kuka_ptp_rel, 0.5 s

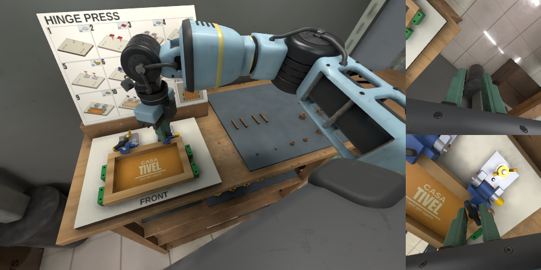R joints 128 21 -92 92 -83 91 23, 519 -66 90, 0 0 -100, 74 -67 0, 20. L joints 145 62 -82 116 -65 112 -96, 401 308 244, 0 0 -100, -42 91 0, 25. Torso joints 367. Base. Head -26 48. Camera 199 -35 416, 60 -29 -74, -44 -90 0

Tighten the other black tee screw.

R: PTP_REL {A1 2.71, A2 3.45, A3 3.45, A4 2.76, A5 2.73, A6 4.32, A7 -14.60}
R: GRIP(30.4)
L: PTP_REL {A1 0.03, A2 -0.02, A3 0.01, A4 0.04, A5 0.03, A6 0.01, A7 0.06}
